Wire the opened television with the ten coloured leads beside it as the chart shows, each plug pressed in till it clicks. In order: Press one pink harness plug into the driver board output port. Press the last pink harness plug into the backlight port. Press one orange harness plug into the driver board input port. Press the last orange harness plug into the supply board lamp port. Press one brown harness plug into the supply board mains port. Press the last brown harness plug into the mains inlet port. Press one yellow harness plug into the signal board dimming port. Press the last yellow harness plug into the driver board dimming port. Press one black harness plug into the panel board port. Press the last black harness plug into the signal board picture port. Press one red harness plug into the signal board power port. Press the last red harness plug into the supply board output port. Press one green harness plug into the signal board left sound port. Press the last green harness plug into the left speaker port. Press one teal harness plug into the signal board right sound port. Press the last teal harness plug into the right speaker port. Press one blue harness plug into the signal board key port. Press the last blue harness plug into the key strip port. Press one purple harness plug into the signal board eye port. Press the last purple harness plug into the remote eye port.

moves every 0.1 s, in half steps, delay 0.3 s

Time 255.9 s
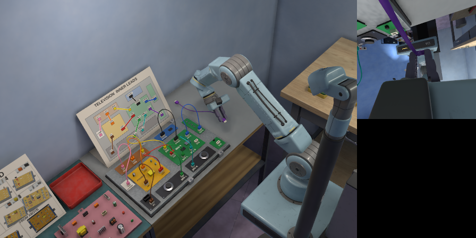C545 R526805552542573446579500561015e536716524

R479442531524494522500
R481456524524494522500
R486462515526494523500
R496466507526494523500
R499468502524494522500
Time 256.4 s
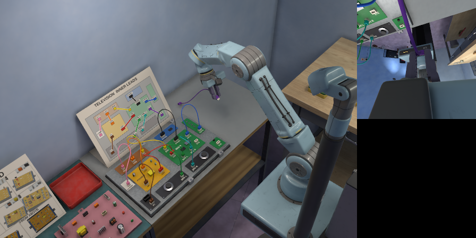C545 R519782561528591468575500566015e544701514

R498472499524496522500
R495472497521504520500
R493468493517516515500
R488462497511534509500
R485456502507548504500
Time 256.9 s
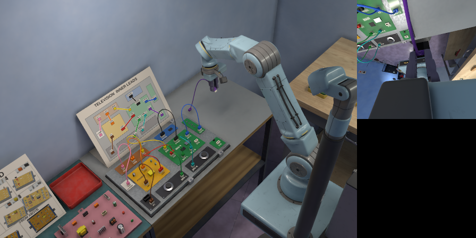C545 R517773563509599491572500570015e554691504

R486456512502556501500
R489462522499562502500
R492474533499564502500
R493486542498562499500
R491496549498562499500
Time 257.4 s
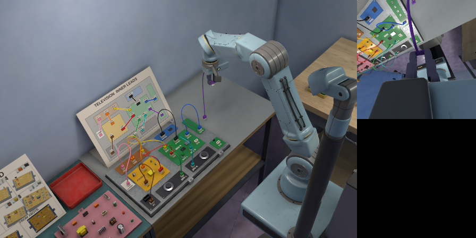C545 R514762564500600500591500541015e557687498

R494502552500562500500
R495510558500564500500
R496524561500558500500
R499546556500546500500
R503564542502526501500
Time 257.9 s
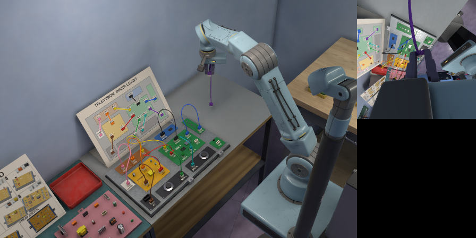C545 R512758575500600500598500482015e549693504

R498574511502492501500
R490578478500460500500
R482574445500440500500
R479568424502430501500
R475566410504426500500
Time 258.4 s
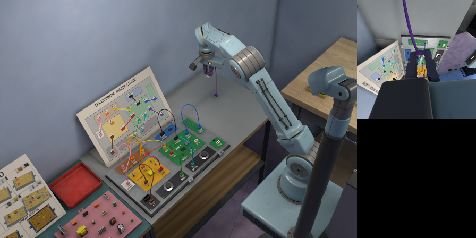C545 R511771587500600500589500454015e543702513

R474566409509426501500e492482455
R473562413518430504500e492480448
R477560415528434508500
R483552424532444513500
R484546434530454516500
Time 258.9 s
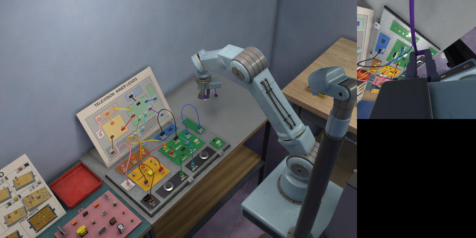C545 R506791567499600503599501516015e542698505

R484542441528460519500
R482542445527470521500
R484542453526480523500
R484542457526486523500
R483542466523490523500
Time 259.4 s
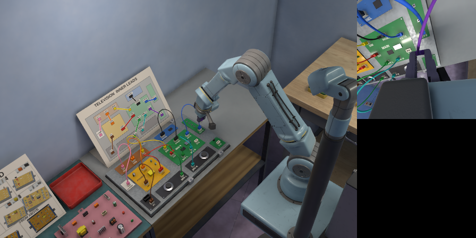C545 R500805547480595524578500563015e544693497

R480542479520496521500
R485536493514500516500
R492522502507500507500
R495510504503500502500
R498502503502500501500
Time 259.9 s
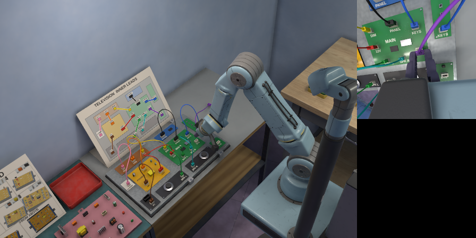C545 R496817537458582540570500572015e537698499

hold
hold
R500504500
R500506500499498497500
R501508498
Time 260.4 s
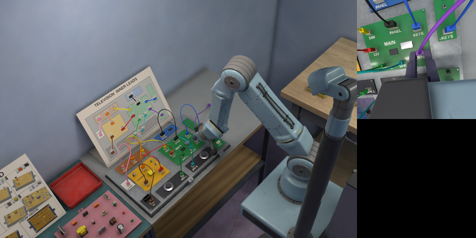C545 R494820537456578543570500572015e534701500

R501508498
R500508500
R500510500
R500510500
R500510500
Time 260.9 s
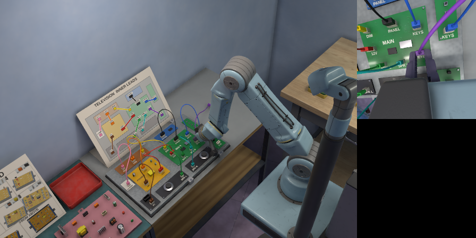C545 R495822537456579543569499572015e533702501

R500510500
hold
hold
hold
R500510500
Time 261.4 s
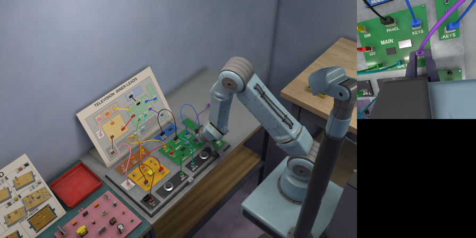C545 R495823537456579543569499572015e532704502

R500514500
R500516500
hold
R500512500
hold
R500506500
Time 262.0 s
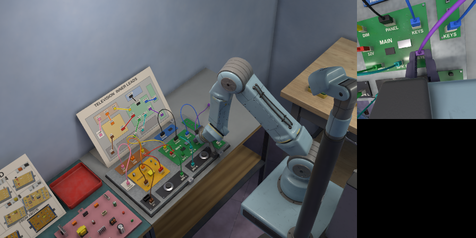C545 R495824537456578543569499572015e531704502

R500504500
hold
hold
R500500500500500500500
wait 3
R500500500500500500510
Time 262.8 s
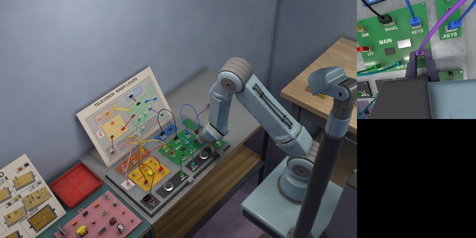C545 R495824537456579543569499572015e531704502

hold
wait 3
R503496495
R509486489497498498500
R519466476494490494500
R525448471490482489500
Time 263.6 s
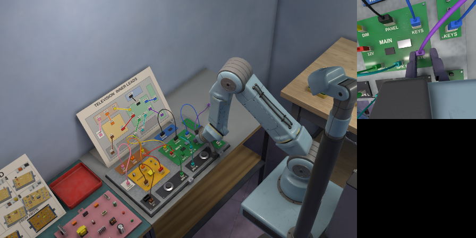C545 R494824537456579543569499572025e531704502

R530436474485474482500
R530438490484468476500
R523450509485466475500
R517460527487466476500
R513464541488464474500e560496551
